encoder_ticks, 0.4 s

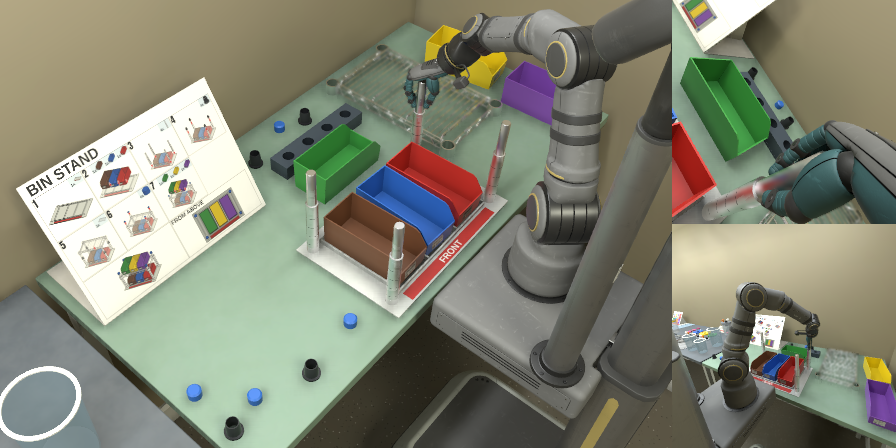R joints 47 14 16 109 38 39 -75, 471 -159 170, -1 0 -100, 96 29 -1, 11, tips 11 26 104, 18 50 106, 3 49 105. Torso joints 579. Base. Camera -201 884 1146, 44 -51 -74, -75 -66 1
2585,2206,2233,3289,2482,2488,1193,11,11,26,104,18,50,106,3,49,105,579,0,0,2048

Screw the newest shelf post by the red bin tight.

2296,2112,2039,3402,2017,2261,2096,0,16,39,100,17,39,102,3,45,103,579,0,0,2048
